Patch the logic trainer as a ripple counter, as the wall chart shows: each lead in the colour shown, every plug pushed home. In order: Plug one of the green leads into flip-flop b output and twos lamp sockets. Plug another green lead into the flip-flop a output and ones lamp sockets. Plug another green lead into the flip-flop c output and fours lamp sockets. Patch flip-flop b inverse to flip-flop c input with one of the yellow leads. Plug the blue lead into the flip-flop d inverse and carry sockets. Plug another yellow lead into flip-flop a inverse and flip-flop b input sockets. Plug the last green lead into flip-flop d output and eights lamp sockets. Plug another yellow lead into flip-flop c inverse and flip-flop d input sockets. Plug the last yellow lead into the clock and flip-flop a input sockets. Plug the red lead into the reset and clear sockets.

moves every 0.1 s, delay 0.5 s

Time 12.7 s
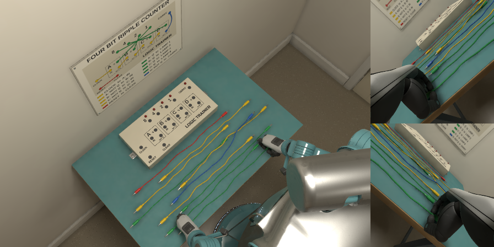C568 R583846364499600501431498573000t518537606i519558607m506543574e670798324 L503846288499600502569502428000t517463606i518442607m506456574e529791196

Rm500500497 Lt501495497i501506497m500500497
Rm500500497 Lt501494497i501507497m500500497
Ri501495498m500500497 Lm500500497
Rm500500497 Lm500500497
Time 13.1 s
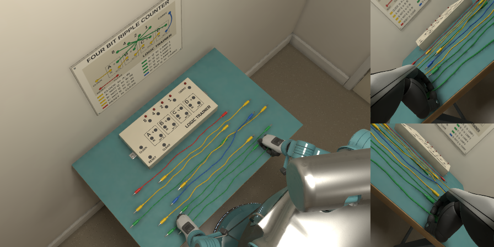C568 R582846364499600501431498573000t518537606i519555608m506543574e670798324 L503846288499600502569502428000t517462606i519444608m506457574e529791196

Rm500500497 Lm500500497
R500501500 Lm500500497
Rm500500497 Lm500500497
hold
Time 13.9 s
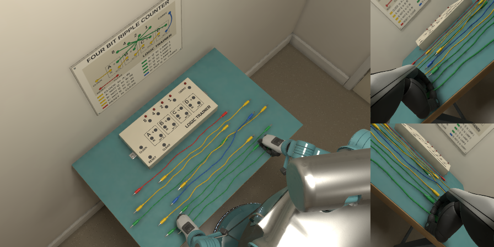C568 R583846364499600501431499573000t518538606i519554607m506543567e670798324 L503846288499600502569502428000t518461606i519446607m507456567e529791196

R486479516 L486478516t500497499i500503499m500499500
R490485511 L490485511m500500502e484503512
R494491506 L494492506e490500506
Lt501496498i501505497
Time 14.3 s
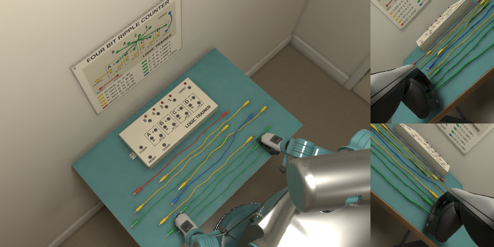C568 R581843366499600501431499573000t518538606i519553607m506544564e668800326 L501843289499600501569502428000t518461606i519446607m507456564e527792198

L500499500
Lt501494497i501506496m500499499
Lt500496498i501504498
Lm500500501
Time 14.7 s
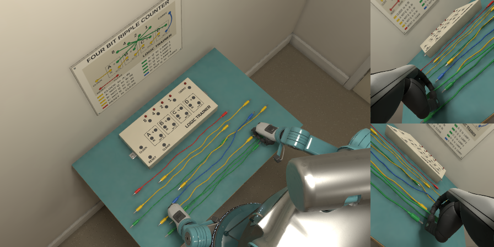C568 R575835372499600501431499573000t518538606i520553607m506544563e660804334 L495835296499600501569501428000t518461606i519446608m507456564e519795205

B507499500
B518498501
B524497501
R498501502 B518498501
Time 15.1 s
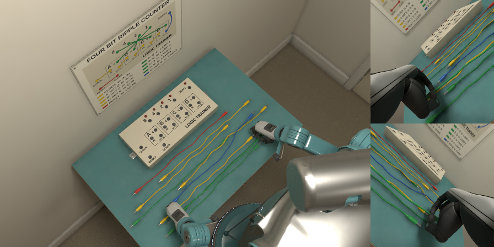C568 R574834373499600501431499573000t518538606i520553607m506544563e659804334 L494834296499600501569501428000t518461606i519446608m507456565e518795205

hold
hold
hold
Lm500500501
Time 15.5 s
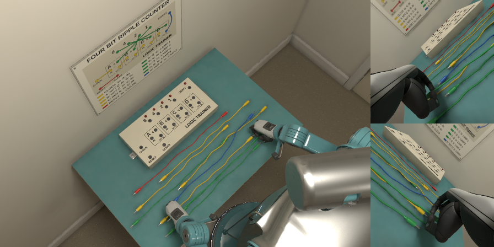C568 R572833375499600501431498572000t518538606i520553607m506544563e657804337 L493833298499600501569502428000t518461606i519446608m507456566e516795208

hold
hold
R497489503498500502500 L497489503502500498500
R491478507496500504500 L492478509503500496500
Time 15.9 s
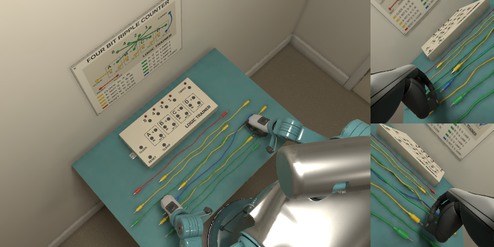C568 R569833379499600501431499572000t518538606i520553607m506544563e653804341 L489834302499600501569502428000t518461606i519446608m507456566e513795212

R480477510494501507500 L487477517505500494500
R469480511492501509500 L483480524507500492500
R460483512490501511500 L480483531510500490500
R454485513489501513500 L478485536511500489500
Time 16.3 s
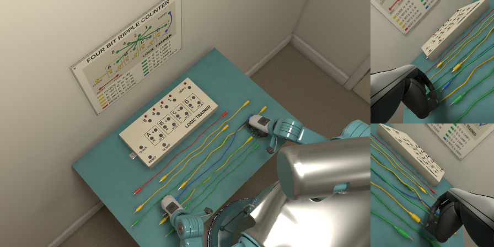C568 R569834379499600501431499572000t518538606i520553607m506544563e654804341 L489834302499600501569501428000t518461606i519446608m507456567e514795211

R452486513488501514500 L477485537511500488500
R451486513488501514500e465499519 L477485537511500488500
R451487512489501514500e470496522 L476487538511500489500
R450489511489501513500e473494523 L476489539511500489500
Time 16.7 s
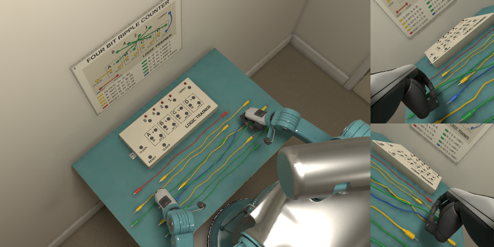C568 R560825382490599492432498573000t518538606i520553607m506544563e645807347 L485825309508599509570501428000t518461606i519446608m507456567e507795217

R450491511489502513500e474492522 L477491539511500489500
R449492510490502513500e475490522 L477492540510500490500
R449494509490501512500e475488522 L476493540510500490500
R449495508490501512500e476485524 L476495540509500490500
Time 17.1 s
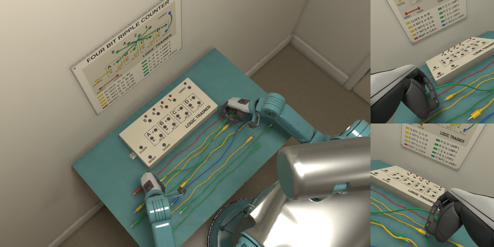C568 R539818387471592475433499574000t518538606i520553607m506544563e628808354 L475818325525594524570500428000t517461606i519446608m507456567e499797229

R448496508491501512500e476482525 L476496541509499491500
R449497509491502512500e475480524 L477496541509499491500t501495498i501505497m500500499
R450497508491502512500e472477522 L477496540509500491500
R452499509491501511500e468477515 L477498538509500491500t501494497i501506496m500500497
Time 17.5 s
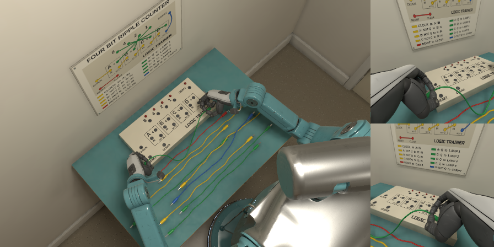C568 R516813391454580462435499576000t518538606i520553607m506544563e615805364 L465813343539584538569500428000t517461606i519446608m507456567e493796245

R462509509493501509500e469483505 L481503531507499493500t500497498i500504498
R473519509495501507500 L485507522505499495500m499500500
R485521507497501504500 L491508513503499497500
R494518505498501502500 L495508507m500500503
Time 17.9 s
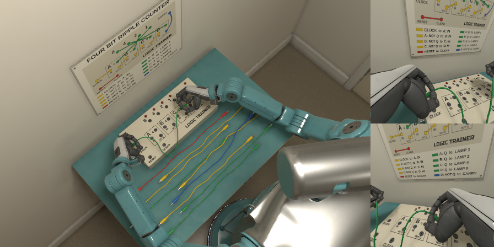C568 R493810394441565451436499576000t518538606i520553607m506544563e604797374 L455810361551571549569500428000t517461606i519446608m507456567e489792263

R498511502
R500504500500501500500 L499502500
R500501500
L500500500500500500500
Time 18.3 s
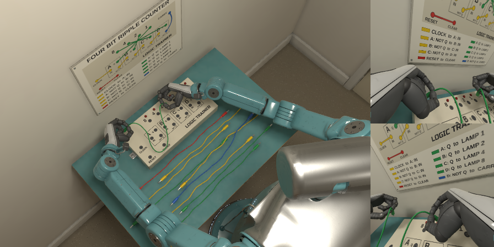C568 R476812397433550445436500577000t518538606i520553607m506544563e591789378 L447810375558559556569500428000t517461606i519446608m506456564e486784279

L500500500
hold
hold
R501509499501500499500
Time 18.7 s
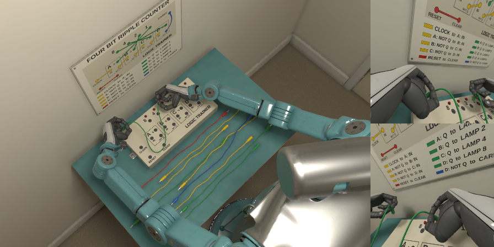C568 R474817398432548445437500578000t518538606i520553607m506544563e588788376 L446812377559557557570500428000t517461606i519446608m506456567e485781282

R502517499
R502516500
R501510501
R501508501
R501507501
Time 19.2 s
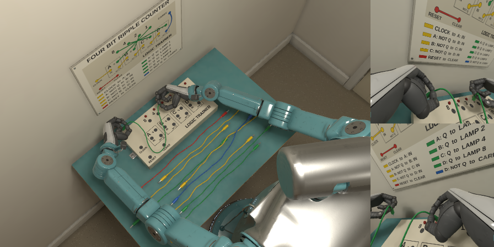C568 R474817398432548445437500578000t518538606i520553607m506544563e588788376 L446813377559557557570500428000t517461606i519446608m506456567e485781282

hold
hold
R501500502
R502499504500499499500
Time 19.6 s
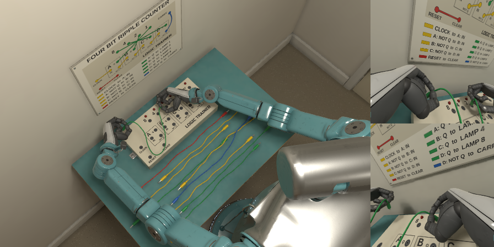C568 R475823398432549445437500578000t518538606i520553607m506544563e587788375 L446813377559557557570500428000t517461606i519446608m506456567e485781282

R504498506500499497500
R506497508500500496500
R507497509501500495500
R507498509501500495500t500503499i500496498m500500501
